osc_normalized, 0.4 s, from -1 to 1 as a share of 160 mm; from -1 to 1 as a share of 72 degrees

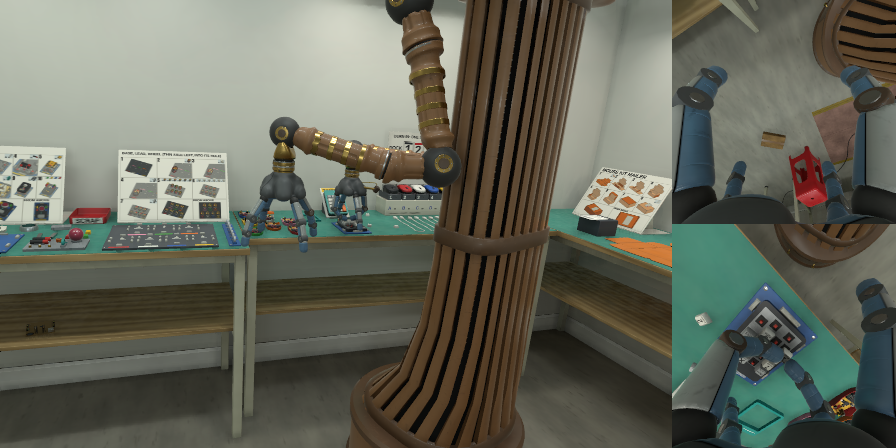R 534 3 826, 0 0 -100, 34 94 0, 9, tips 0 -14 163, 126 0 172, 0 14 163, -134 0 168. L 199 538 915, 0 0 -100, 0 -100 0, 195, tips 0 110 179, 110 0 179, 0 -110 179, -110 0 179. Base. Camera -855 1211 1276, 75 -62 -25, -62 -78 7

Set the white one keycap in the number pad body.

[0.002, 0.008, -0.066, 0.006, 0.002, -0.007, 1.00, 0.000, 0.000, 0.000, 0.000, 0.000, 0.000, 0.000, 0.000, 0.000, 0.000, 0.000, 0.000, 0.000, 0.000, 0.000, 0.000, 0.000, 0.000, -1.00, 0.000, 0.000, 0.000, 0.000, 0.000, 0.000, 0.000, 0.000, 0.000, 0.000, 0.000, 0.000, 0.000, 0.000, 0.000]
